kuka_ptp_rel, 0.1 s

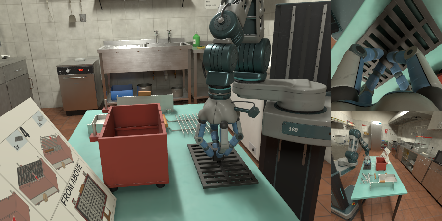R joints 91 -82 11 136 0 32 53, 324 -208 47, -1 0 -100, 48 -88 0, 25, tips 0 -22 157, 13 0 155, 0 21 158, -14 0 155. Torso joints 571. Base. Camera 1006 -55 400, -86 -39 -31, -40 91 -4

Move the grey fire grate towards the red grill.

PTP_REL {A1 0.07, A2 0.03, A3 -1.62, A4 -0.15, A5 0.00, A6 1.76, A7 -0.10}
GRIP(10.4)
